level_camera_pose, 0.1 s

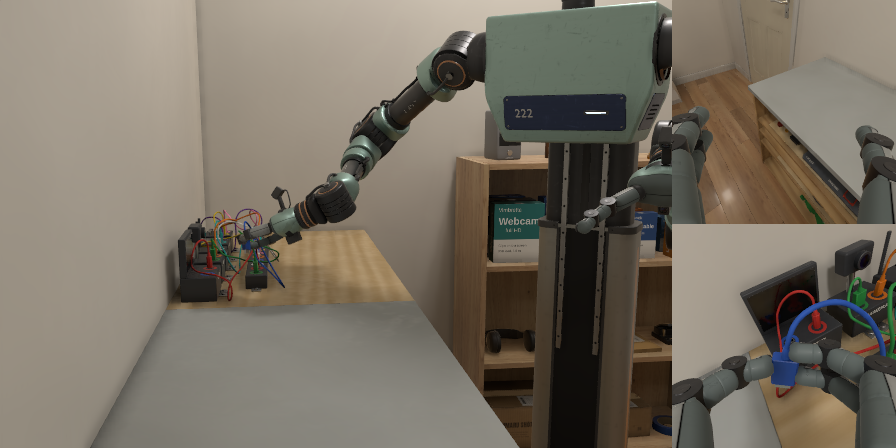R -211 295 1474, -89 41 22, 32 20 93, 12, tips 0 -16 130, 12 11 129, -12 15 131. L 388 158 833, -52 41 -74, -82 0 58, 126, tips 0 75 145, 12 -74 147, -12 -74 147. Base. Camera 1228, 0 17 99, 100 1 0
R447574618411541522532520593012t500500500i500500500m500500500 L597539458448541426418500558126t500500500i500500500m500500500 B500500500

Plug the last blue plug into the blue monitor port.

R435577623403521510512509599000t500521485i500485491m500480489
